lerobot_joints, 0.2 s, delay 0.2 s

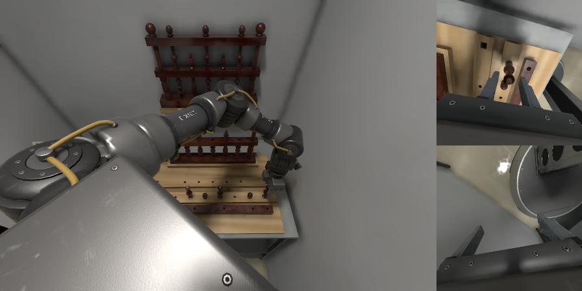R joints -33 28 -38 77 2 -34 46, 10 -299 622, 1 2 -100, 1 100 2, 110. L joints 77 8 -113 75 -63 -6 107, 523 102 910, -1 0 -100, -77 -64 0, 41. Torso joints 918. Base. Head 39 50. Camera 110 48 1610, 50 41 -77, 63 -78 0
{"right_j1.pos": -32.6, "right_j2.pos": 27.6, "right_j3.pos": -38.5, "right_j4.pos": 77.2, "right_j5.pos": 1.6, "right_j6.pos": -34.5, "right_j7.pos": 45.7, "right_grip.pos": 100, "left_j1.pos": 76.9, "left_j2.pos": 8.4, "left_j3.pos": -113.1, "left_j4.pos": 74.6, "left_j5.pos": -63.0, "left_j6.pos": -5.8, "left_j7.pos": 107.1, "left_grip.pos": 37, "t1.pos": 917.9, "forward.pos": 0.0, "left.pos": 0.0, "turn_left.pos": 0.0, "pan.pos": 39.1, "tilt.pos": 49.9}

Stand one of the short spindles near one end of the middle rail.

{"right_j1.pos": -32.6, "right_j2.pos": 27.5, "right_j3.pos": -38.5, "right_j4.pos": 77.2, "right_j5.pos": 1.6, "right_j6.pos": -34.4, "right_j7.pos": 45.7, "right_grip.pos": 100, "left_j1.pos": 70.0, "left_j2.pos": 5.4, "left_j3.pos": -115.4, "left_j4.pos": 63.6, "left_j5.pos": -57.4, "left_j6.pos": -6.4, "left_j7.pos": 100.4, "left_grip.pos": 37, "t1.pos": 918.0, "forward.pos": 0.1, "left.pos": 0.0, "turn_left.pos": 0.0, "pan.pos": 39.0, "tilt.pos": 49.9}
